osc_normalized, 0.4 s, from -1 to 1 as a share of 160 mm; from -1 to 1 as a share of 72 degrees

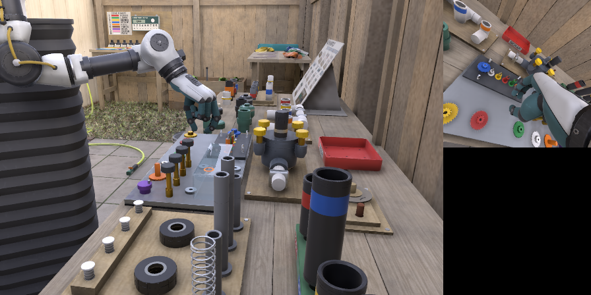R 415 -357 77, 0 0 -100, 78 -63 0, 21, tips 15 29 124, 24 65 125, 6 66 125, -10 40 66, -21 39 60. Base. Camera 127 -1180 326, 36 87 -33, 92 -39 0

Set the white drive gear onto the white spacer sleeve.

[-0.475, -0.203, 0.019, -0.005, -0.002, -0.429, 0.55, 0.000, 0.000, 0.000, 0.000, 0.000, 0.000, 0.000, 0.000, 0.000, 0.000, 0.000, 0.000, 0.000, 0.000, 0.000, 0.000, 0.000, 0.000]
